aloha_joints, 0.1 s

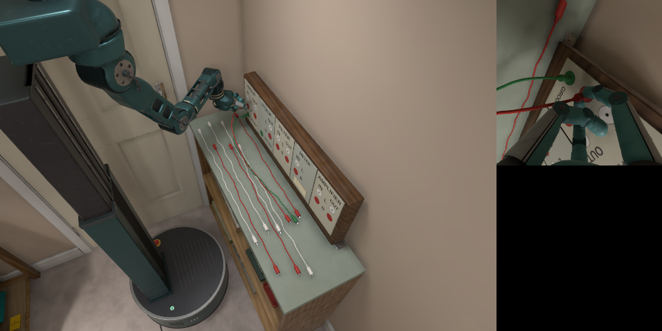R joints -41 23 78 -6 -93 39, 536 284 983, 77 2 -64, 64 1 77, 21, tips 0 30 106, 13 8 152, -9 5 149. Torso joints 836. Base. Camera 151 -727 1864, 23 59 -77, 92 -39 -2
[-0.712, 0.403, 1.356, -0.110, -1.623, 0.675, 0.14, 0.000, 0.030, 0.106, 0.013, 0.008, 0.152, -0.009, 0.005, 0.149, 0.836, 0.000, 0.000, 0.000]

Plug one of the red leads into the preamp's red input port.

[-0.709, 0.405, 1.352, -0.111, -1.619, 0.674, 0.04, 0.000, 0.030, 0.106, -0.004, -0.002, 0.141, 0.006, -0.003, 0.140, 0.836, 0.000, 0.000, 0.000]
